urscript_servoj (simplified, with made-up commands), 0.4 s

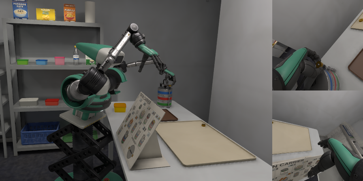R joints 129 37 -57 97 81 -115 55, 495 -137 1170, 0 0 -100, 100 0 0, 96, tips 15 -12 123, 21 106 124, 4 106 125, -13 107 122, -28 104 102. L joints 77 117 -54 89 105 -63 -5, 395 661 961, -1 0 -100, -95 -31 1, 19, tips 17 -31 124, 24 -65 126, 6 -65 125, -10 -40 62, -21 -39 56. Torso joints 127. Base. Camera 867 -1206 1312, -38 90 -21, 92 39 3
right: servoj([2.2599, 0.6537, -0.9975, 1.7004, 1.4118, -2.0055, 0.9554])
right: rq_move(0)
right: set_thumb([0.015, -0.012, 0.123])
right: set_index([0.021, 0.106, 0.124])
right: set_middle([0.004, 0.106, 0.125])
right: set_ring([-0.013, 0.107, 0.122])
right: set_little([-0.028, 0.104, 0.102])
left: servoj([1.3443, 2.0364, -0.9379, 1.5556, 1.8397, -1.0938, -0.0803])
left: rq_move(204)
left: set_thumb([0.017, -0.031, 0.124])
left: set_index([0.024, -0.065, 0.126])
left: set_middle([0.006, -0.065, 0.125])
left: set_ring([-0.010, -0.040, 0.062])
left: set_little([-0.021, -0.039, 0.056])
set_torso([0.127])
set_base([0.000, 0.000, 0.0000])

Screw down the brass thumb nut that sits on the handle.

right: servoj([2.2602, 0.6583, -0.9948, 1.7051, 1.4142, -2.0070, 0.9559])
left: servoj([1.4261, 1.9311, -0.9445, 1.3707, 2.0214, -1.2541, -0.5780])
left: rq_move(196)
left: set_thumb([0.017, -0.029, 0.124])
left: set_index([0.024, -0.066, 0.126])
left: set_middle([0.006, -0.066, 0.125])
left: set_ring([-0.010, -0.040, 0.063])
set_base([0.000, 0.000, 0.0001])
